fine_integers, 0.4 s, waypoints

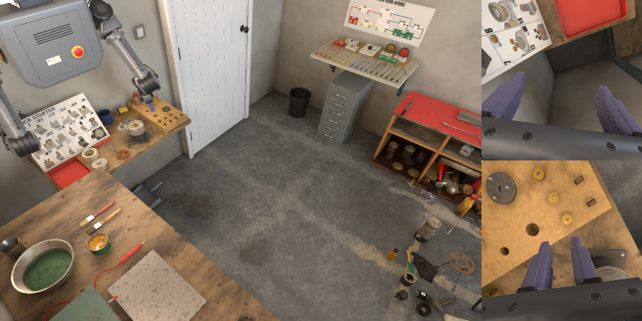R 136 -446 144, -6 -14 -99, -92 40 0, 28. L 250 265 277, 0 0 -100, -87 50 0, 94. Base. Camera -1294 384 1266, 44 -54 -72, -76 -65 1
13605,-44566,14358,16504,-25225,1306,2781,25013,26498,27670,15679,-27217,17,9400,0,0,0

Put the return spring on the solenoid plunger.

11318,-59413,8068,17650,-23372,2254,2781,25016,26499,27675,15680,-27219,10,9400,5,5,0
